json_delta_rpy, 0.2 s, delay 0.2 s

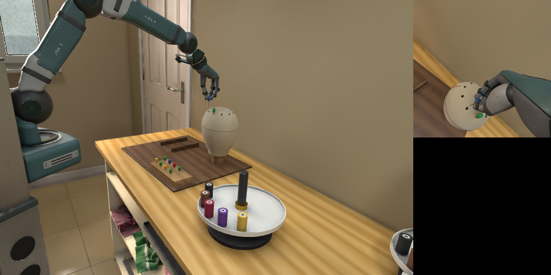R 614 -301 1108, -1 0 -100, 87 -50 0, 3, tips 15 38 125, 24 56 125, 6 56 126. Camera -417 -800 1308, 85 42 -32, 45 -89 3

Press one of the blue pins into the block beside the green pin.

{"arm": {"position": {"x": -1.8, "y": -0.2, "z": -4.4}, "grip": 0.00}}
